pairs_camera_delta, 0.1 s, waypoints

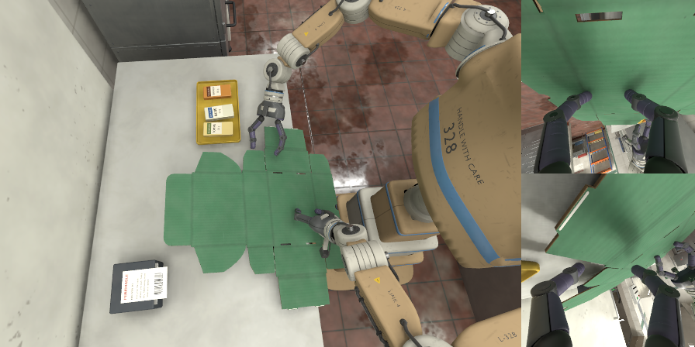R 14 -83 924, -16 95 29, 85 28 -45, 71, tips 0 -44 146, 0 44 147. L 145 116 870, -28 -17 95, -96 -4 -29, 49, tips 0 33 146, 0 -33 147. Base. Camera 867, 1 -38 -93

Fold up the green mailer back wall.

R: position x=+0 y=+21 z=+1 rotation rx=+0.5 ry=-0.4 rz=+0.5 grip=+1 thumb thumb_x=+0 thumb_y=+0 thumb_z=+0 index index_x=+0 index_y=+0 index_z=+0 | L: position x=-3 y=+5 z=+9 rotation rx=-0.5 ry=+0.0 rz=-0.4 grip=+6 thumb thumb_x=+0 thumb_y=+2 thumb_z=+2 index index_x=+0 index_y=-2 index_z=+2 | base forward=+0 left=-1 turn_left=+0.0
